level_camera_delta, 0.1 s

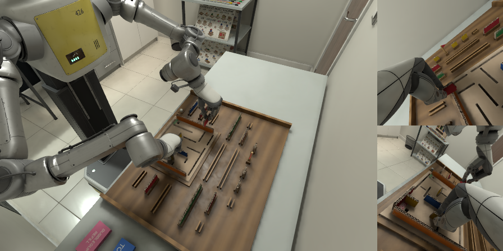R -89 643 413, 2 100 6, 50 -6 87, 0, tips 17 38 134, 17 60 136, 7 48 68, -11 47 60. L 60 595 559, -1 100 4, -87 -3 50, 0, tips 17 -41 134, 18 -57 136, 7 -48 68, -11 -46 60. Base. Camera 698, -2 76 65, 100 3 0

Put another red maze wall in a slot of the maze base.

R502484498500501499506t499497500i499504499m500500502r500499502 L478501459504500501500t501487496i502513495m500500500r500501500 B500500500
